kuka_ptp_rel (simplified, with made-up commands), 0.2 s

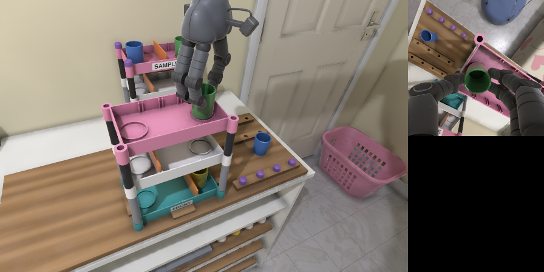R joints 140 37 -126 115 -71 33 63, 670 -221 317, -1 1 -100, -14 99 1, 40, tips 0 -31 176, 15 32 178, -15 31 178. Torso joints 599. Base. Camera 383 116 577, 48 -58 -66, -74 -67 6

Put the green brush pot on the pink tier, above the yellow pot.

PTP_REL {A1 -0.35, A2 0.10, A3 -0.01, A4 0.16, A5 0.15, A6 -0.41, A7 0.14}
GRIP(25.3)
